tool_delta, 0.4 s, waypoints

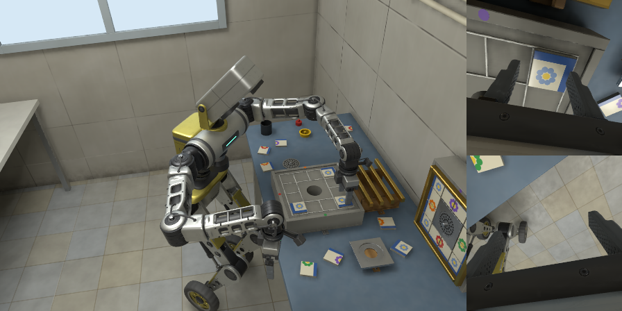R 51 1005 756, 0 100 0, -23 0 -97, 110. L 353 1054 1078, 1 100 0, 11 0 -99, 62. Base. Camera 1161, -5 61 79, 100 8 0

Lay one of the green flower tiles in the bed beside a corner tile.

R500500500 L561368486500499512512 B500500500
